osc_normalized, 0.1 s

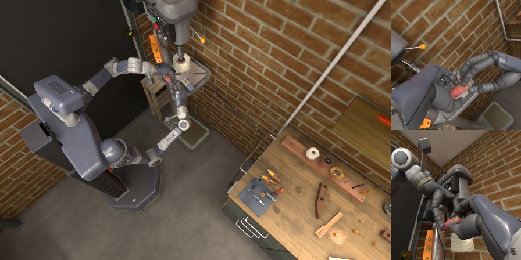R 547 -75 272, 24 97 -1, 37 -8 92, 11, tips 16 37 123, 21 61 125, 3 65 125, -13 58 122, -28 61 110. L 558 -41 275, 19 -7 -98, -95 23 -20, 29, tips 15 -25 125, 21 -69 126, 4 -69 125, -12 -69 122, -27 -72 109. Base. Camera 126 -747 1295, 29 33 -90, 73 -68 -1

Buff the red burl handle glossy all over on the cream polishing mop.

[0.000, 0.000, 0.000, -0.005, -0.013, 0.000, 1.00, 0.000, 0.000, 0.000, 0.000, 0.000, 0.000, 0.000, 0.000, 0.000, 0.000, 0.000, 0.000, 0.000, 0.000, 0.000, 0.001, -0.003, 0.000, 0.007, 0.021, -0.001, 0.57, 0.000, -0.011, 0.000, 0.000, 0.000, 0.000, 0.000, 0.011, 0.000, 0.000, 0.012, 0.000, 0.000, 0.012, 0.000, 0.000, 0.000, 0.000]
